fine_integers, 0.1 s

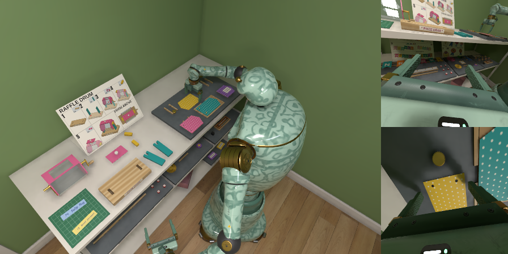R 555 -320 48, 0 -1 -100, -98 19 0, 110. L 283 505 -25, 77 -64 -7, -64 -77 -4, 110. Base. Camera 10 786 1132, 29 -59 -75, -87 -49 4
55468,-31988,4827,19995,-24161,38,11000,28258,50549,-2504,18910,-7226,17862,11000,0,0,0

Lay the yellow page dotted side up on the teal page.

55399,-31971,3484,19995,-24180,47,11000,28237,50545,-2506,18905,-7227,17866,11000,-3,-5,-1
